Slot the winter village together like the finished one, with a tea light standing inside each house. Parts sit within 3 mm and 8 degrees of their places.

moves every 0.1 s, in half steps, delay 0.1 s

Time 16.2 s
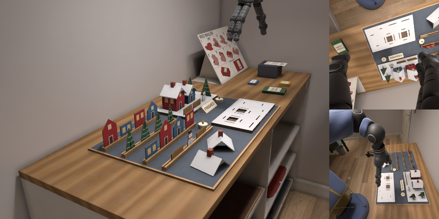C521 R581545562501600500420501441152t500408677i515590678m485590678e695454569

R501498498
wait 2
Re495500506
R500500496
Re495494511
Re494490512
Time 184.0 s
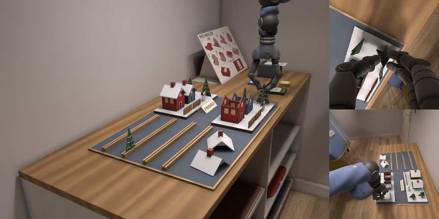C521 R603602569502600499598498481013t500481676i515517678m485517678e701476578

R501514498e497508501
R502512496t500501501
R502508496
R502508496
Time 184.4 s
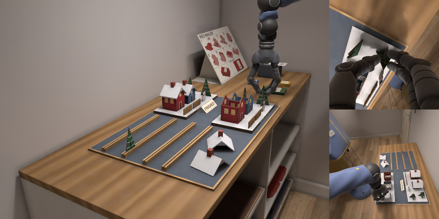C521 R603606569502600499598498482015t500480677i515517678m485518678e700477578

Rt500503500
Rt500503499m500497499
hold
Rt500504499m500496499
Rt500500499i500504500m500500499
R502498496t500499499
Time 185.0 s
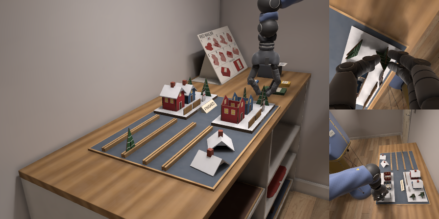C521 R603607569501600499598498482016t500480677i515517678m485519678e700477578

Rt500499499m500500499
R499496497t500499499
R499492497t500499499
R500476496m500501500
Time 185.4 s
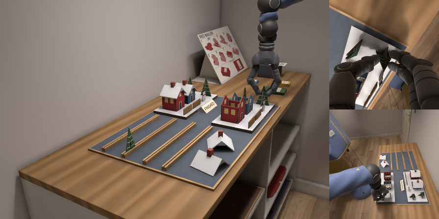C521 R603607569502600499598498482020t500478676i515521678m485520678e700477578

R500454496500502500500t500499500
R495426493500504500500
R485410486500508500500t500500501e500468496
R458420467501512498500
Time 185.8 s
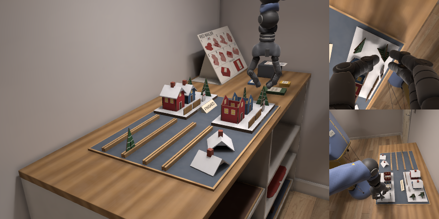C521 R602596569501600499598499480021t500478676i515521678m485521678e702475578

R430442453501518498500
R413462442501520498500
R410472438501522498500e394470505
R411478437499522497500e392470501
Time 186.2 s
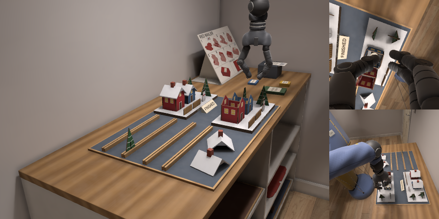C521 R585584557502600500594498465021t500478677i515521678m485521678e683465579

R411480437501522498500e395476498
R411484437500522500500e394486493
R410488438500520500500e397486490
R410490438500520500500
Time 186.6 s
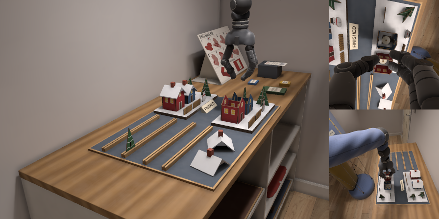C521 R568582546504600501587497452021t500478677i515521678m485521678e665461578

R409492436501522498500e393490481
R409494436501522498500e388470470
R409494436500520500500e391466462
R411494437500520500500
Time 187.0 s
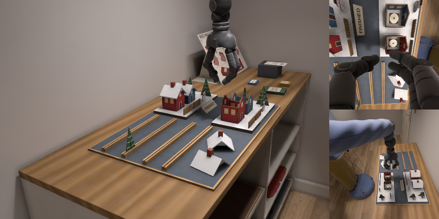C521 R549581534505600501579496439021t500478677i515521678m485521678e640456573

R412498439500522500500
R412500439500522500500
R410502438500522500500e406512461
R411502437500522500500e404512455
